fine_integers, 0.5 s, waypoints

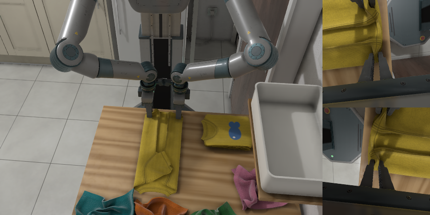R 358 -38 15, 0 0 -100, 100 -5 0, 14. L 364 98 16, 0 0 -100, -100 5 0, 13. Base. Camera 1393 65 1184, -68 -3 -74, -4 100 -1
35815,-3838,1548,22770,21638,101,1351,36353,9837,1553,21615,-22762,35,1336,0,0,0

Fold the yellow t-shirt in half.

36596,-4004,1074,22777,21657,66,839,37192,9836,1172,21591,-22756,19,814,16,0,4
